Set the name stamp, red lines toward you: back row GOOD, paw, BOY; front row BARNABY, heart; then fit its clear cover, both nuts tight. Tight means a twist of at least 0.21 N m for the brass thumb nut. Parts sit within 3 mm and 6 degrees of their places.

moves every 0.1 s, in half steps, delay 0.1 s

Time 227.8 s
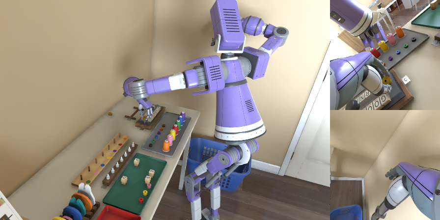C529 R602611706500600500439500580096t515488623i521606624m504606625r487607622e682575650 L482704594501600501410500544019t515471624i524437625m506436626r490457556e478632543

hold
L502500499500498500500t500490498i499505499m500505499
L502500499500492500500t500499500i500500501m500501500
L500500500498480501500t500501500i500499500m500499500
L501500502499464503500t500501500i500498500m500498500e497492479
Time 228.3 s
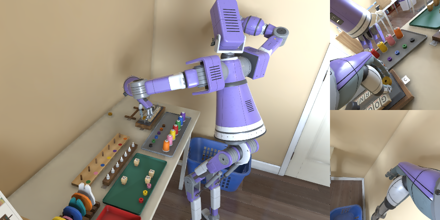C529 R602611706500600500439500580096t515488623i521606624m504606625r487607622e682575650 L482704594501600500410501543022t515473625i524436626m506436626r490457556e478632543

L500502500501432502500t500501499i500498499m500498499
L501500497500404500500t500502500i500497500m500497500
L499500498500390500500t500504500i500495500m500495500r500501504
L499500498500388500500i499496500m500496500r500503506e510470412
L499500498502388499500t500502500r500503507
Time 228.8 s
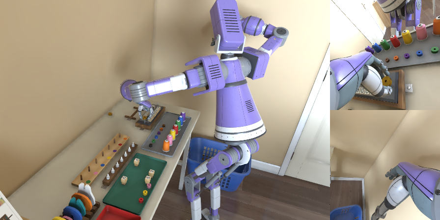C529 R602611706500600500439500580096t515488623i521606624m504606625r487607622e682575650 L482704594499600499404499472030t515476625i525431626m506431626r490458558e479630530

L499500498502388499500r500501506
L502500499502398499500r500500504
L500500500501410502500t501500500
L500500500501420502500r500500501
L502498499503434501500r500500501
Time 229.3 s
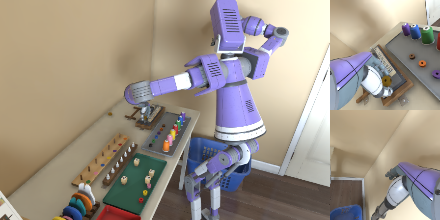C529 R602611706500600500439500580096t515488623i521606624m504606625r487607622e682575650 L482704594499600499463499407032t515477625i524430625m506430626r490460565e483621511

L502498499502442499500
L503500501500446500500
L501502502500446500500
L500500500500442500500
L498498501500440500500
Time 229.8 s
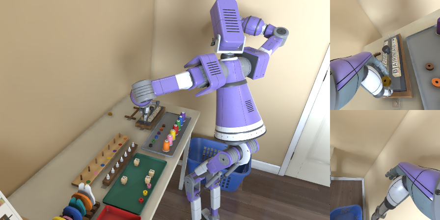C529 R602611706500600500439500580096t515488623i521606624m504606625r487607622e682575650 L483704594500600499513499401032t515477625i524430625m506430626r490460566e485618506

L498498501500438500500
L499500503501430502500
L498500501501412502500
L498500501503394501500
L500500500502386499500e495580559
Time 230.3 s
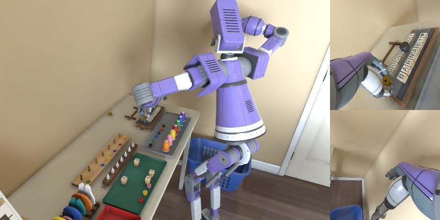C529 R602611706500600500439500580096t515488623i521606624m504606625r487607622e682575650 L482704594500600500572500430032t515477625i524430625m506430626r490460566e484623509

L501500502500396500500
L500500500498420501500
L502500499498444501500
L502502499497474499500
hold
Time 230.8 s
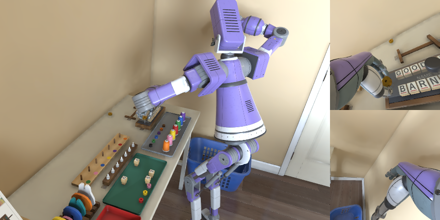C529 R602611706500600500439500580096t515488623i521606624m504606625r487607622e682575650 L482704594500600501600500496032t515477625i524430625m506430626r490460566e484639522

L500500500498500501500
L500500500
hold
L500500500500502500500t500494500i500505500m500506500
L500500500500506500500
L500500500500508500500t500494500i500505500m500506500
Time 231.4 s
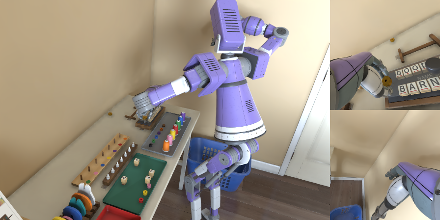C529 R602611706500600500439500580096t515488623i521606624m504606625r487607622e682575650 L482704594500600500600500496030t515476625i524431625m506431626r490460566e484641523

L500500500500512500500i500505500m500506500
L500502500500520500500t500499499i500501500m500501499
L500502500500530500500t500492498i500503499m500504498r500500499
L500502500499550498500t500484496i499506498m500506497r500500497
L500500500499578498500t501479494i499509497m500509496
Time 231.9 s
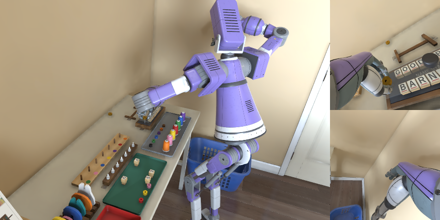C529 R602611706500600500439500580096t515488623i521606624m504606625r487607622e682575650 L482704594499600500598501481022t516473625i524435626m506436625r490460566e484638520

L500500500502600499500r500500497
L500500500502608499500m500510497r500500497
L499500498502600499500
L500500500502582499500t500481494r500500497
L500500500502566499500
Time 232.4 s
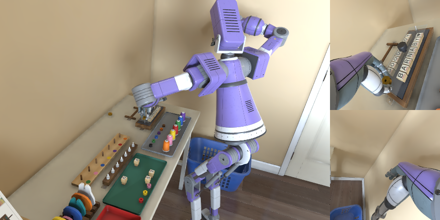C529 R602611706500600500439500580096t515488623i521606624m504606625r487607622e682575650 L482704594500600499552499415020t516471624i524436625m506436626r490460561e485622507

L500500500500562500500i498509498m500510496r500499497
L500500500500558500500
L500500500500554500500
L500500500500554500500r500499498
L500500500500554500500
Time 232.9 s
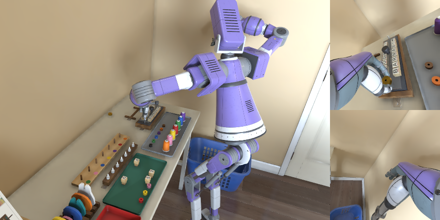C529 R602611706500600500439500580096t515488623i521606624m504606625r487607622e682575650 L482704594500600500501500400020t516471624i524435626m506436625r490459558e485619506

L500502500499562498500
L500500500499574498500r500499499
L503500501500586500500e485526544
L503500501500596500500
L503500501500606500500
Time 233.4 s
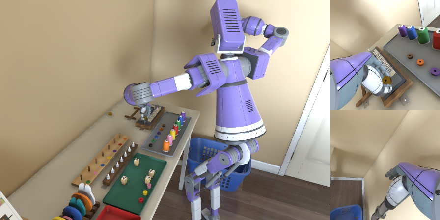C529 R602611706500600500439500580096t515488623i521606624m504606625r487607622e682575650 L482704594500600500444500417020t516471624i524436626m506436625r490457555e483624513

L502500499500610500500
L500500500500610500500e486532590
L500500500498612501500
L500500500498608501500
L500500500498590501500
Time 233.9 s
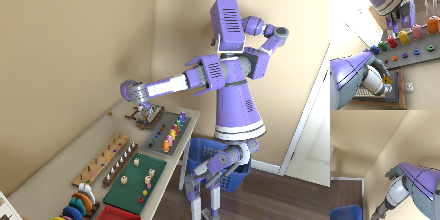C529 R602611706500600500439500580096t515488623i521606624m504606625r487607622e682575650 L482704594500600501400500499020t516471624i524436626m506436625r490457555e479632533

L500500500498564501500
L500500500499536503500
Lt499482494m500509497
hold
hold
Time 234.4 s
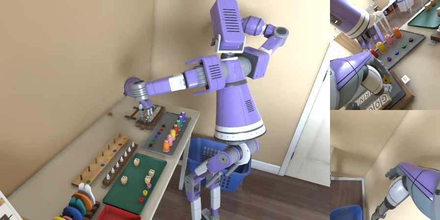C529 R602611706500600500439500580096t515488623i521606624m504606625r487607622e682575650 L482704595500600500412500547020t517471624i524436626m506436625r490457555e479635543

L499500498500496500500t499491497i499505498m500505498
L499500498500492500500t501500500i500501500m500501500
L499500498500480500500t500501500i500499500m500499500e497492488
L500500500500464500500t500501500i500498500m500498500
L500500500500432500500t500501500i500498500m500498500
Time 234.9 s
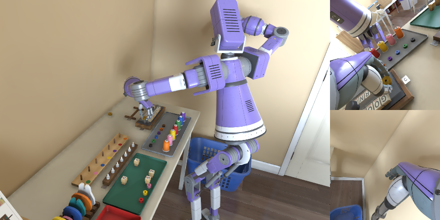C529 R602611706500600500439500580096t515488623i521606624m504606625r487607622e682575650 L482704594500600500409500541023t516473625i524435626m506435626r490457555e479634542

L500502500500404500500t500502500i500497500m500498500
L499500498500390500500t500504500i500496500m500495500r500501504
L500500500500390500500t499503500m500496499r500501505e509468410
L500500500500388500500r500500506
L502500499503386501500r500501506
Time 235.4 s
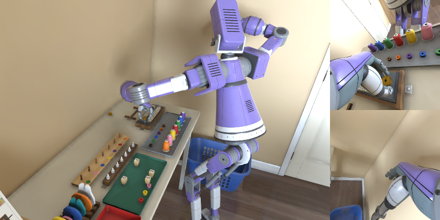C529 R602611706500600500439500580096t515488623i521606624m504606625r487607622e682575650 L482704594500600499407499464031t516476625i524430626m506430626r490458558e480630525

L500498500503396501500r500501505
L500498500503408501500r500502504
L500500500502422499500r500501502
L502500499502434499500
L502500499500442500500
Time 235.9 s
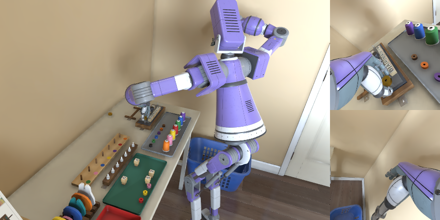C529 R602611706500600500439500580096t515488623i521606624m504606625r487607622e682575650 L482704594500600499469499405032t515477625i524429626m506429625r490460566e484621509

L503500501500446500500
L501500502500446500500
L501500502502442499500
L500500500501440502500
L498498501501438502500
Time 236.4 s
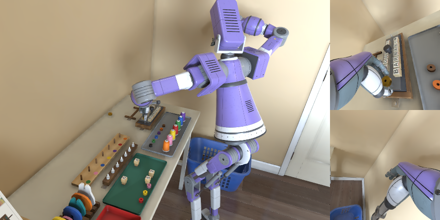C529 R602611706500600500439500580096t515488623i521606624m504606625r487607622e682575650 L483704594500600499518499402032t515477625i524429626m506429625r490460566e485619506

L499498503501430502500
L498500501500410500500
L498500501500394500500e498572539
L498500501501386502500
L500500500501396502500
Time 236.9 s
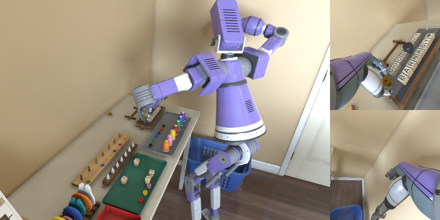C529 R602611706500600500439500580096t515488623i521606624m504606625r487607622e682575650 L482704594500600500579499438032t515477625i524429626m506429625r490460566e485628510

L500500500498418501500
L502502499497446499500
hold
L500500500498494501500
hold
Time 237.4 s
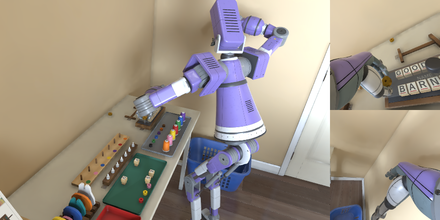C529 R602611706500600500439500580096t515488623i521606624m504606625r487607622e682575650 L482704594500600500600500496032t515477625i524429626m506429625r490460566e486644522

L500500500500500500500
L500502500
hold
L500500500500502500500t500494500i500506500m500505500
L501500502500504500500
L500500500500508500500i500506500
L500500500500514500500t499500500i500506500m500505500
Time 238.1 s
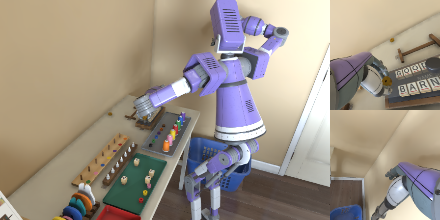C529 R602611706500600500439500580096t515488623i521606624m504606625r487607622e682575650 L482704594500600500600500495025t515474625i524434626m506433625r490460566e486644522

L499500498500520500500i500506499
L500500500500530500500i499501499m500502500
L500502500499550498500t501490498i499504499m500501499
L501502502499582498500t501483496i498507498m500504498r500500497
L502500499500606500500t502478493i499510497m500507497
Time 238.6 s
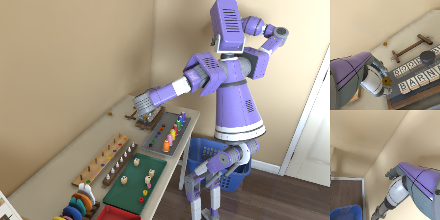C529 R602611706500600500439500580096t515488623i521606624m504606625r487607622e682575650 L482704594500600500596500472022t515474625i524437625m506436625r490460566e485638516

L501500497502614499500r500500497
L499500498502606499500t502480494i498511497m499508497r500500497
L500500500502584499500m499509497
L500500500502566499500r500500497
L499500498499556498500
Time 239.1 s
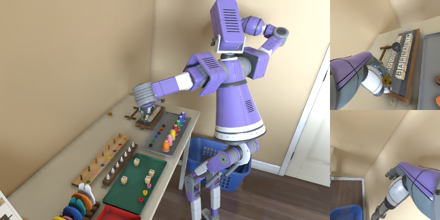C529 R602611706500600500439500580096t515488623i521606624m504606625r487607622e682575650 L483704594500600499537500407019t515471624i524437626m506436625r490460561e486621505

L499500498500556500500t501481494r500499497
L498500501500556500500
L498500501500554500500
L498500501500556500500i498512496r500499498
L500500500500558500500
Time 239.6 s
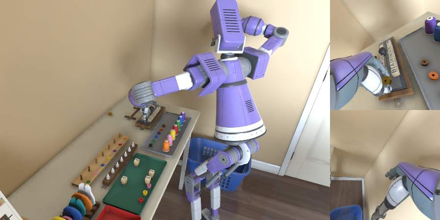C529 R602611706500600500439500580096t515488623i521606624m504606625r487607622e682575650 L482704594500600500488500401019t516471624i524437626m506436625r490459558e485620506

L500500500500574500500e487520533
L500500500500594500500m500508497r500498499
L500500500500608500500
L500500500500616500500
L501500502498620501500
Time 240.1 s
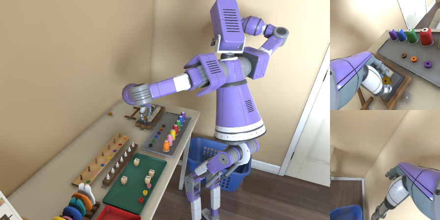C529 R602611706500600500439500580096t515488623i521606624m504606625r487607622e682575650 L482704594500600501426500432019t515471624i524437626m506436625r490457555e482627516

L501500502498620501500
L501500502498604501500
L500500500498580501500e495510566
L500500500498548501500
L500500500498522501500t499481494
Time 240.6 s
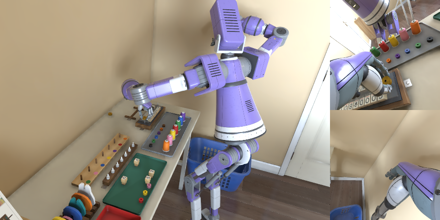C529 R602611706500600500439500580096t515488623i521606624m504606625r487607622e682575650 L482704594501600501402500519019t516471624i524437626m506437625r490456555e480636537

hold
hold
L503500501498496501500t500487497i499508498m500505498
L503500501498492501500t500496499i500502499m500502499
L500500500500480500500t501500500i500499500m500499500
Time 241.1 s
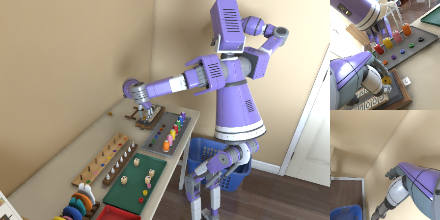C529 R602611706500600500439500580096t515488623i521606624m504606625r487607622e682575650 L482704594500600500404500528020t514472624i524437626m506437625r490456555e479636539

L500500500500462500500t501501500i500498500m500498500
L500500500501430502500t501501500i499498500m500498500
L502500499501400502500t501502500i499497500m500498500
L499500498500382500500t501504500i500493500m500495500r500501502
L499500498502380499500t501504500i500494500r500501505
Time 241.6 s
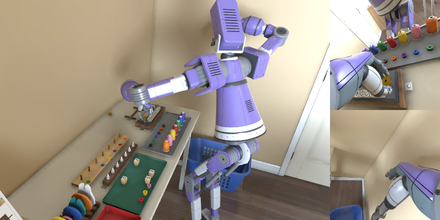C529 R602611706500600500439500580096t515488623i521606624m504606625r487607622e682575650 L482705595499600500402499480025t515475625i523434626m506434625r490456555e480634528

L499500498502386499500t500502500i500497500r500501505
L499498498500394500500r500501505
L500498500501410502500t500499500r500501505
L501500502503430501500r500501504
L502500499503442501500m501500500r500501503
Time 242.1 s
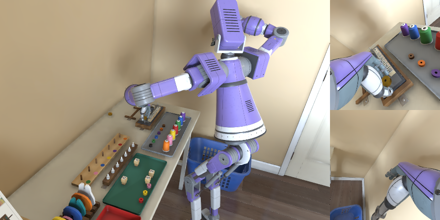C529 R602611706500600500439500580096t515488623i521606624m504606625r487607622e682575650 L482704594499600499461498408033t515478625i523429626m506430625r490458562e484623509

L500500500502446499500r500501502
L502500499502446499500
L502500499500444500500
L501498502500444500500
L499500503500444500500
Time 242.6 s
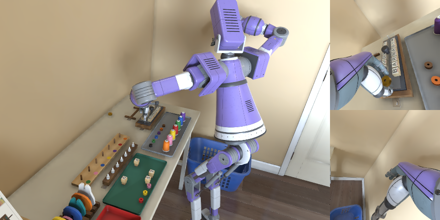C529 R602611706500600500439500580096t515488623i521606624m504606625r487607622e682575650 L483705594500600499510499401032t515477625i523429626m507430625r490460566e486620505

L499500503500440500500
L498500501500420500500
L498500501501396502500e503568524
L498498501501382502500
L500500500501380502500
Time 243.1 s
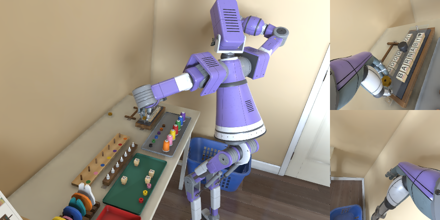C529 R602611706500600500439500580096t515488623i521606624m504606625r487607622e682575650 L482704594500600500569499428032t515477625i523429626m507430625r490460566e486627508

L498498501499402503500
L500502500498430501500
L502502499497462499500
L502502499497484499500
hold
